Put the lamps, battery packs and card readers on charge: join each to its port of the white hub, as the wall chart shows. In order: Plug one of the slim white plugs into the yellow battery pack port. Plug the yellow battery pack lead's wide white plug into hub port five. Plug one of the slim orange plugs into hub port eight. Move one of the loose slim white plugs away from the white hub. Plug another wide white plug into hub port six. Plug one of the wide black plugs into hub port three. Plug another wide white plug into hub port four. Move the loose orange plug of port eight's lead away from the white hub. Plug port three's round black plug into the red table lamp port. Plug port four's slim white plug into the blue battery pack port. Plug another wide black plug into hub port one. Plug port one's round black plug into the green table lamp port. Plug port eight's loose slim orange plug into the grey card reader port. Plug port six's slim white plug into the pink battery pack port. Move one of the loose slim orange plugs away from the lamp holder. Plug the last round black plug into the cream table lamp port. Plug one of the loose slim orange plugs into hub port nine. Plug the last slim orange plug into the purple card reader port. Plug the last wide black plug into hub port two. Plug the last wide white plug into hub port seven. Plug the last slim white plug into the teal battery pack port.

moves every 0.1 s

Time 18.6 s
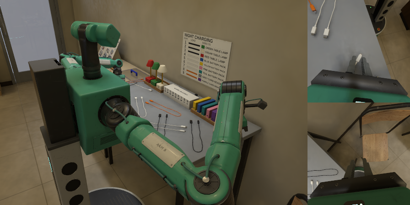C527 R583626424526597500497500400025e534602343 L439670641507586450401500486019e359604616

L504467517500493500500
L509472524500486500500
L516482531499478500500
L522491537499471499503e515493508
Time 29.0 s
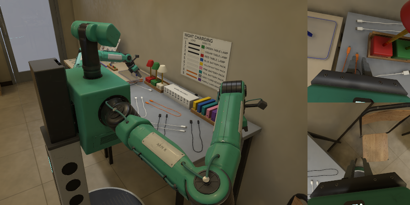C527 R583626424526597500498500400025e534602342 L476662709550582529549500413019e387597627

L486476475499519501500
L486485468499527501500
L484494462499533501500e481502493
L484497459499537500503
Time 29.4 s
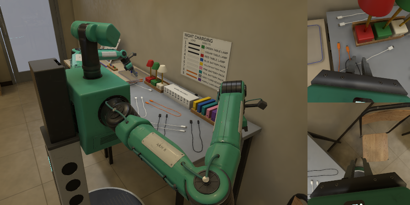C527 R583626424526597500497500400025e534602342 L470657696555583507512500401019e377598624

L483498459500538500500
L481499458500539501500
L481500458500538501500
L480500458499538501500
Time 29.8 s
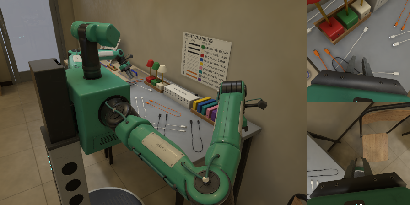C527 R583626424526597500497500400025e534602343 L462657679550584479459501409022e372600622

L480500459500538501500
L479500460500539502500
L479500460500539502500
L479499461500538501503e500498499
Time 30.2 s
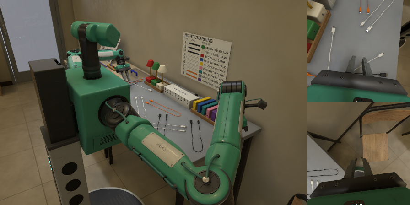C527 R583626424526597500497500400025e534602343 L453657663530585457417500444022e370601622

L478499461501538501500e497497498
L477499462501538501500
L478501463501538500500
L479502466500536500500
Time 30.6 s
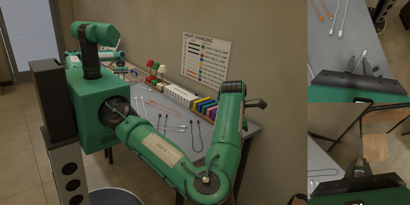C527 R583626424526597500497500400025e534602343 L443658648504586450400501494025e367601620

L481505471500531501500
L485508477500525501500
L490510485500516500500
L495510492500509500500
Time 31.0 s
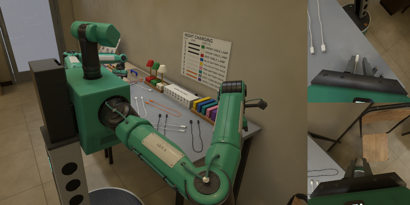C527 R583626424526597500497500400025e534602343 L438661640488587452403500525025e365602619

L497507496
L499504498
hold
hold
hold
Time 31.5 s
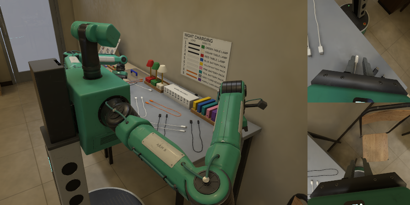C527 R583626424526597500497500400025e534602343 L438663640487587452404500527025e365602619

L501506501
L502514503
L502521503500501500500
L502525502
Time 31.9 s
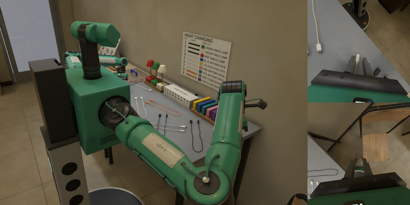C527 R583626424526597500497500400025e534602343 L438668641486587452404500527025e367602620

L500522501
L499515500
L499508499
L500504499
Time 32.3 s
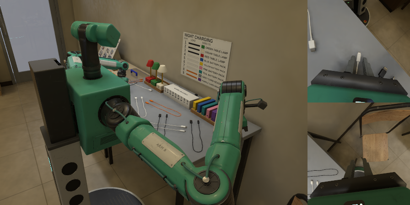C527 R583626424526597500497500400025e534602343 L439676641486586452404500527025e369603621

hold
hold
L500500499500500500495
L500499499500500500475
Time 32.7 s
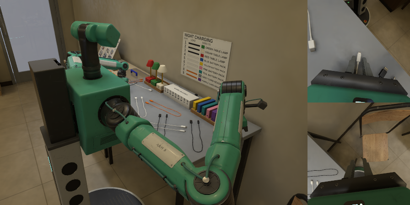C527 R583626424526597500497500400025e534602343 L439676641486586452404500527012e369603621

hold
hold
hold
hold
L500495501
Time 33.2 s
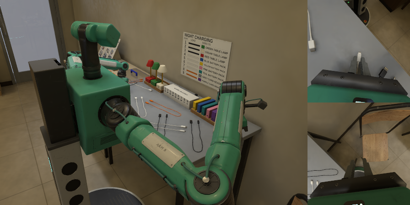C527 R583626424526597500497500400025e534602343 L439676641486586452404500527012e369603621

L500489502
L501479503
L503471504500498500500
L509468504500493500500e502494500
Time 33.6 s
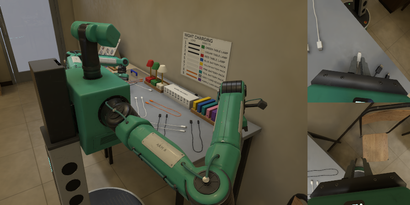C527 R583626424526597500497500400025e534602343 L440667643488587452403500525012e369602621

L515470504500487500500e505492501
L524478503500479500500
L531487502500472500500
L535495500500468500500
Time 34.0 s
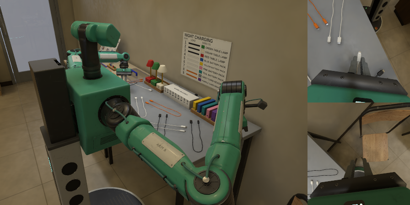C527 R583626424526597500497500400025e534602343 L451659644503586450400500493012e370600622

L538499500500465500500
L539501501501464499500
L539502501501463499500
L539501502501463499500
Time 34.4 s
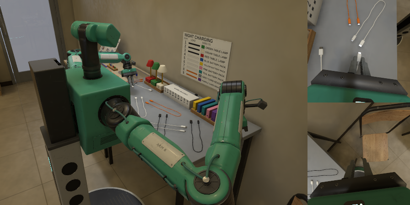C527 R583626424526597500497500400025e534602343 L467660644528587458417500444012e371600622

L539501503500463500500e504497501
L538501503500463500500e505496502
L537501503501463500500e506495502
L537501502501464499500
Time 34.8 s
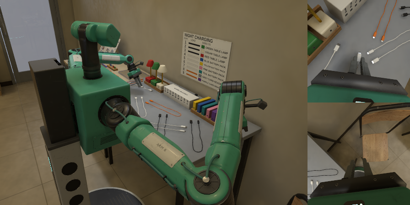C527 R583626424526597500497500400025e534602343 L483660645545587478457499410012e372599622

L537500499501466499500
L536500491501470500500
L537499482501475500500
L537498471501481500500
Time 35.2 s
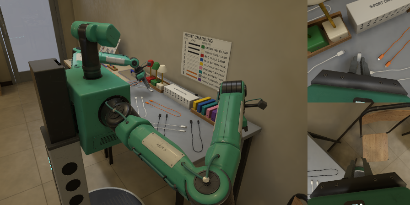C527 R583626424526597500497500400025e534602343 L499661640550587498496500400012e379597625

L536497462500485500500e531486508
L536497456500488499500e536485508
L537496453500489499500e541485507
L536497452500489500500e547486506
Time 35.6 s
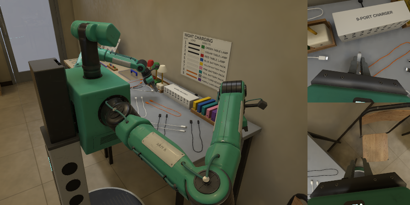C527 R583626424526597500497500400025e534601342 L514660621550587507513500401012e394591627

L536497454500490500500e550487504
L537497453500490500500e554486502
L536497453500490499500e558488498
L536496454500490499500e560489494
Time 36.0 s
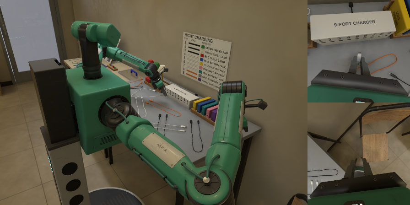C527 R584626424526597500497500400025e534602343 L529659601548586514527500404012e416585627

L536496453500490500500e564491490
L536497454500490500500e564493486
L536497454500490499500e563494482
L535497455500490499500e561495478
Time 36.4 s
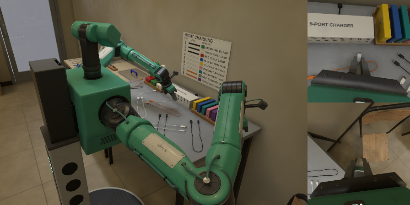C527 R584626424526597500497500400025e534602343 L544658581546586521541500409012e442582621

L535497455500490500500e560497474
L533500459500491500500e555501473
L530504466499492499500e547504474
L524509478499495499500
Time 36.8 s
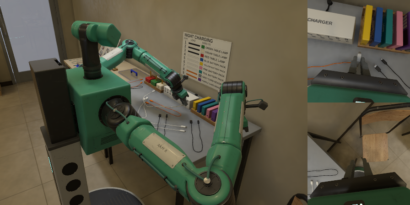C527 R584626424526597500497500400025e534602342 L557659565543587526552500415012e464581609

L518513489500497499500
L512513498
L506511501
L502507502500500500500
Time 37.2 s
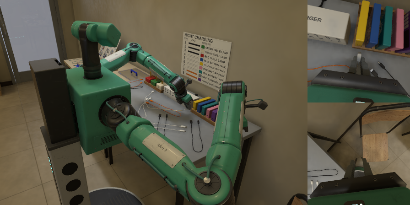C527 R584626424526597500498500400025e534602342 L562665563543586527554500416012e471585605

L500502501
L500500501
hold
hold
hold
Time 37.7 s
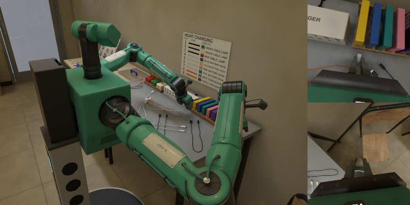C527 R584626424526597500497500400025e534602342 L562665564542586527554500416012e471586605

hold
hold
L498499501
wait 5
L501501503
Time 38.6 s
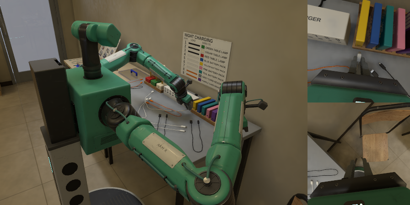C527 R584626424526597500497500400025e534602342 L562665564542586527554500416012e471586605

L503503507
L506504510
L507504510
L506502508
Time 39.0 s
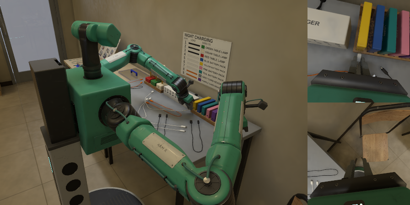C527 R584626424526597500497500400025e534602342 L565667568542587527554500416012e471588606

L505500506
L506499505e504501497
L507499506e505500496
L508499507
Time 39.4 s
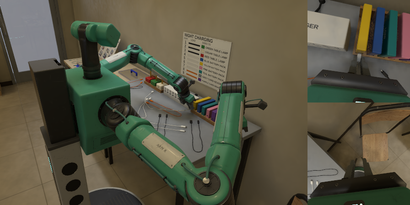C527 R583626424526597500497500400025e534602342 L567667569541587527554500416012e472588605

L509500508
L508500507500500498500
L507499507
hold
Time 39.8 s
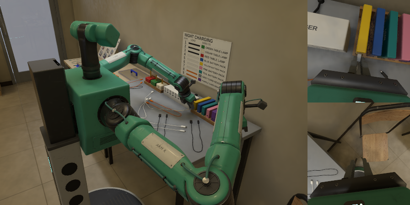C527 R583626424526597500498500400025e534602343 L568667569541588525553500415012e472588605

hold
L503499504
L500499502
L498499500
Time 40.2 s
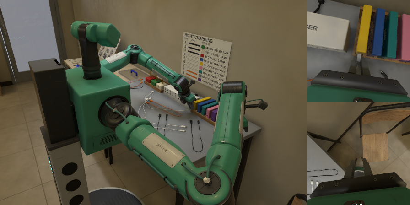C527 R584626424525597500497500400025e534602343 L568667569542587526554499416012e472588605

L497499499
L497499499
hold
hold
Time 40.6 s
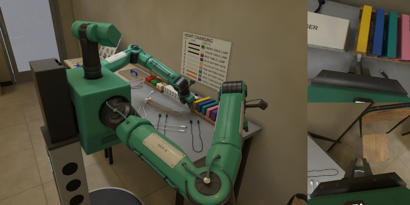C527 R584626424526597500497500400025e534602342 L568667569543586526553499416012e472588605

hold
hold
hold
L498499500500500500510
L498499500500500500507
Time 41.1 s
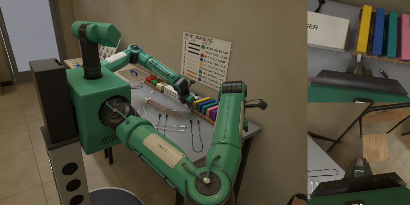C527 R584626424526597500497500400025e534602342 L567667569543586526553499415022e471588605

hold
hold
L499497500
L498493500
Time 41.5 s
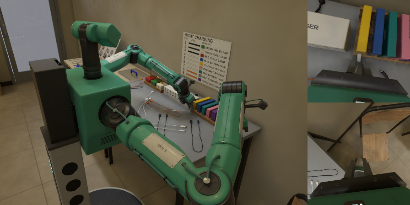C527 R584626424526597500497500400025e534602342 L567667569543586526553499415019e471588605

L494487501500499500500
L489481503e492487503
L482479511500497500500
L474481523500495500500
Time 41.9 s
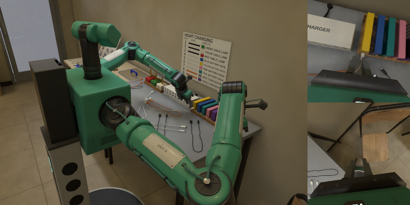C527 R584626424525597500497500400025e534602342 L562659572542586528556500417019e467583607

L466487535500493500503e467492519
L461493545500491500500e460496522
L458498551500490500500e456499522
L457500553500490501500e455502520
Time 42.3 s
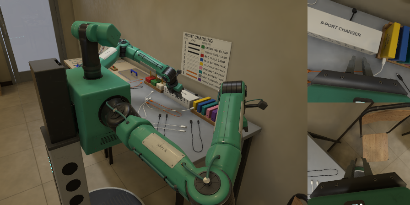C527 R584626424526597500498500400025e534602342 L547657592538586533566499425022e451581617

L457499554500489501500e453502518
L457500553500489500500e453502515
L457499554500489500503
L458499553500490500500
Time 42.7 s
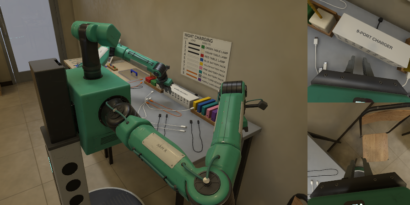C527 R584626424526597500497500400025e534602342 L530657615533587538577499436025e431582624

L458500553500490501500e455507508
L457500553500490501500e457505505
L458500553501489500500e459506503
L459500551501490500500e464507501
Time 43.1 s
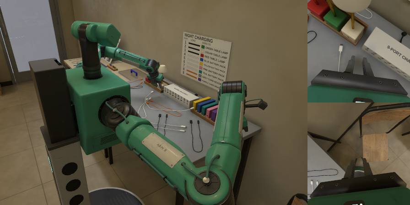C527 R583626424526597500497500400025e534602342 L514657638527587543585499448025e412585628

L463503546500491500503
L469507538500492500500
L478510527500494500500
L487510516
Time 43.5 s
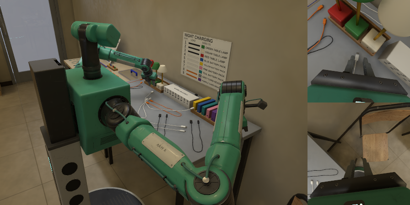C527 R583626424526597500497500400025e534602343 L503661652522587544590499456028e400589628

L494508507501499500500
L497505501
hold
hold
hold
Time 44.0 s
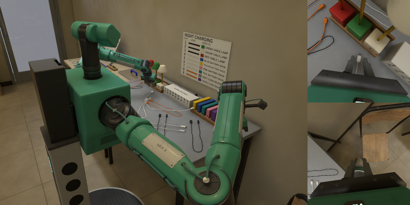C527 R583626424526597500498500400025e534602343 L502663653522586545590500457028e399590628

L500499500
L500500500
L501506499500502501500
L502514498500504501500
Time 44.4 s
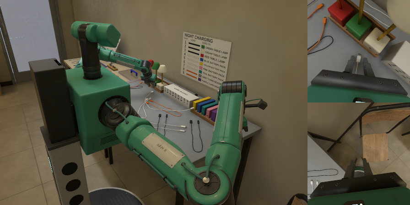C527 R583626424526597500497500400025e534602343 L502665653522587545589500455028e400591628

L502522499500504500500e508502501
L501525499e509503501
L500521499500501500500e508507502
L499516499e506506501
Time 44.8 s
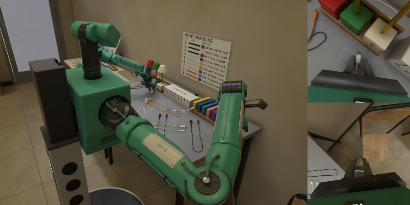C527 R584626424526597500497500400025e534602343 L503674653523587544588501452028e403593629

L499509500e504504501
Le503502500
L499501500
hold
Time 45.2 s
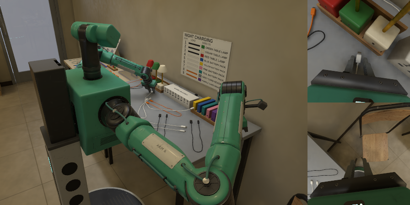C527 R583626424526597500497500400025e534602343 L503676653524587544588500452028e403593629

hold
hold
L499500500500500500495
L499500500500500500472
hold
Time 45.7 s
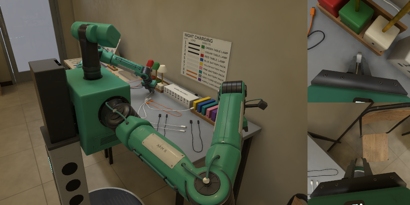C527 R584626424526597500497500400025e534602343 L503676653524587544588500452015e403593629

hold
hold
L498499500
L498495499
L498489497
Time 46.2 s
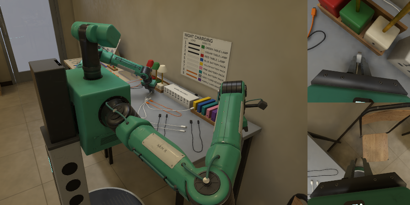C527 R584626424526597500498500400025e534602343 L503675653523587544588500452015e403593629

L497478493
L496469488500499500500
L495464480
L497463471500502500500e491489498
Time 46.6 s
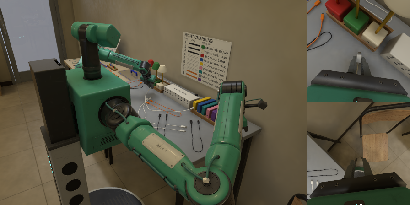C527 R583626424526597500497500400025e534602343 L501662647523587544588500453015e399591628

L501470460500508500500e494489498
L505478451500514500500e499490498
L509488443500519500500e502494499
L512493439500522500500e508494500
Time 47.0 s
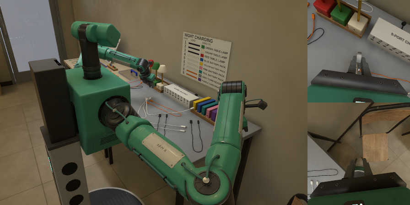C527 R583626424526597500497500400025e534602343 L503654625532586539576501435015e397587627

L514497438499522500500
L516498440499520500500
L522501444499516500500e535492501
L528504448500511500500e548490500
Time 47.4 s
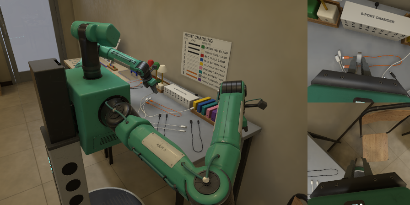C527 R583626424526597500497500400025e534602343 L511654601541587529557501418015e406584627

L534506454500506500500e558491497
L536508462e558495495
L533508478e547499494
L528507496499500499500e531502495
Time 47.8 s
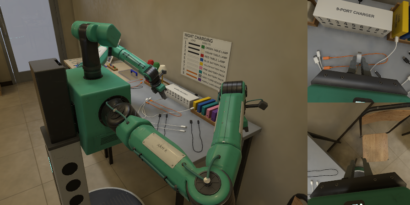C527 R584626424525597500498500400025e534602343 L525658587541587527554501416015e428582625

L521507519e511506499
L515507534e498507502
L512510538e495509503
L511512532e499509502
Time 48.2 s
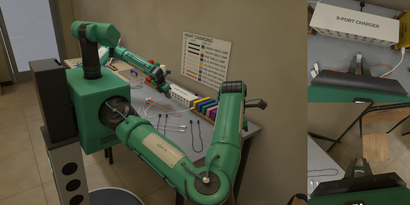C527 R583626424526597500498500400025e534602342 L532662600542587527554500416015e430584625

L509512521e503508501
L506510512e505506500
L504506505
L501503502
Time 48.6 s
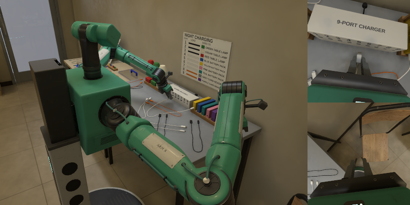C527 R584626424526597500497500400025e534602342 L535666604542587527554500416015e431587625

hold
hold
hold
L502500504
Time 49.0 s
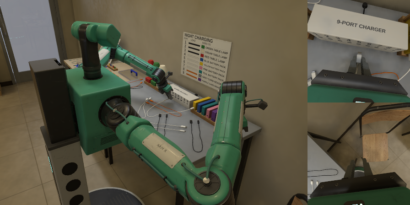C527 R584626424526597500497500400025e534602342 L535666605542587527554500416015e432587625

L504502508500501499500
L507503511
L507503512
L507501509
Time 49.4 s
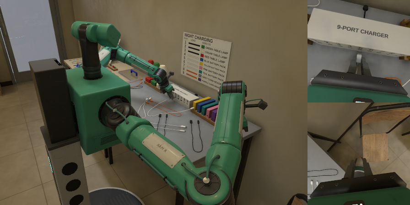C527 R584626424526597500497500400025e534602343 L539667609543586526553500415015e432588625

L507499506
L507499505
L507499506
L508500507
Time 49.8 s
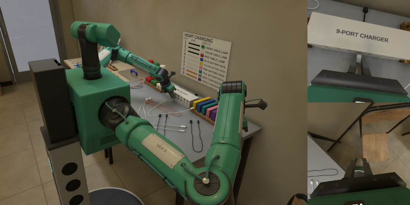C527 R583626424526597500498500400025e534602343 L541667611542587526553500415015e434589625

L510500508500500499500e508499498
L509500507
L507500506
L507500507
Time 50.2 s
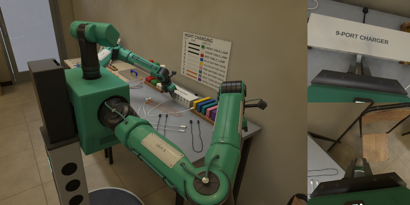C527 R583626424526597500498500400025e534602343 L542667611541588525553499415015e436588624

hold
hold
L504500504
L501500502
